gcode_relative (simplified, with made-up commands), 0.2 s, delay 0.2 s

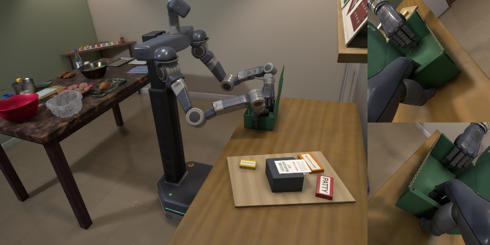R 523 -97 21, 0 -2 -100, -1 100 -2, 33, tips 15 24 124, 21 71 125, 4 72 125, -12 71 122, -28 70 109. L 524 115 20, 5 -3 -100, -4 100 -3, 5, tips 16 -41 123, 21 -61 124, 4 -62 124, -13 -62 121, -28 -63 109. Base. Camera 781 -1333 752, -44 76 -48, 89 44 -11

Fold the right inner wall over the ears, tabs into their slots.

T1 G91 G1 X0.1 Y-2.7 Z0.5 A1.8 B-0.1 C0.0 S11.7
T1 M100 (thumb) 0.3 2.4 0.3
T1 M100 (index) 0.0 -1.2 -0.2
T1 M100 (middle) 0.0 -1.4 0.2
T1 M100 (ring) -0.1 -1.0 -0.4
T1 M100 (little) -0.1 -1.1 0.0
T2 G91 G1 X0.0 Y0.0 Z0.0 A0.0 B0.0 C0.0 S0.0
